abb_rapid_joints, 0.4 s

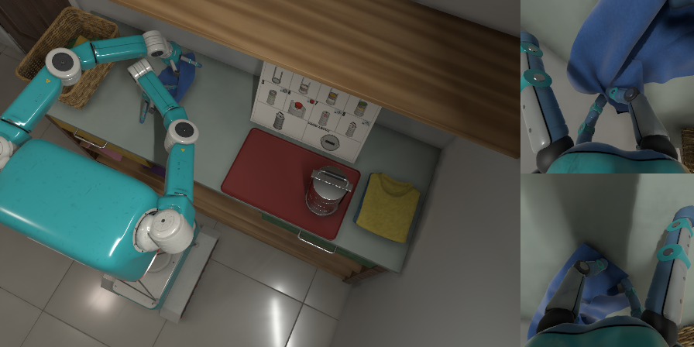R joints 83 -6 -57 43 63 -94 -16, 493 82 19, 1 -4 -100, 24 97 -4, 35, tips 0 -9 124, 95 0 109, 0 40 123, -95 0 109. L joints 96 21 -99 47 -90 56 -129, 686 91 68, 44 0 -90, -90 0 -44, 0, tips 0 6 122, 96 0 108, 0 -8 122, -96 0 109. Torso joints 380. Base. Camera -44 -583 1330, 31 14 -94, 40 -92 0
T_ROB_R: MoveAbsJ [82.6,-5.5,-57.4,43.3,63.0,-93.6,-15.6], vmax, fine, tool0;
T_ROB_R: g_MoveTo 35.5;
T_ROB_R: Set_thumb [0.0,-8.6,123.6];
T_ROB_R: Set_index [95.4,0.0,109.3];
T_ROB_R: Set_middle [0.0,40.3,123.3];
T_ROB_R: Set_ring [-95.4,0.0,109.3];
T_ROB_L: MoveAbsJ [96.3,20.7,-98.6,47.4,-90.0,56.5,-129.2], vmax, fine, tool0;
T_ROB_L: g_MoveTo 0.4;
T_ROB_L: Set_thumb [0.0,6.3,122.4];
T_ROB_L: Set_index [96.1,0.0,108.4];
T_ROB_L: Set_middle [0.0,-7.5,122.4];
T_ROB_L: Set_ring [-96.1,0.0,108.6];
Set_torso [379.7];
Set_base [0.0,0.0,0.0];

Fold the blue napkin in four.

T_ROB_R: MoveAbsJ [83.2,-5.8,-59.6,41.4,65.1,-92.3,-16.1], vmax, fine, tool0;
T_ROB_R: g_MoveTo 35.4;
T_ROB_R: Set_index [96.8,0.0,107.7];
T_ROB_R: Set_ring [-96.8,0.0,107.7];
T_ROB_L: MoveAbsJ [96.4,20.7,-98.6,47.4,-89.9,56.5,-129.3], vmax, fine, tool0;
T_ROB_L: g_MoveTo 0.0;
T_ROB_L: Set_thumb [0.0,1.9,120.0];
T_ROB_L: Set_index [95.9,0.0,108.8];
T_ROB_L: Set_middle [0.0,-2.0,119.7];
T_ROB_L: Set_ring [-96.6,0.0,108.6];
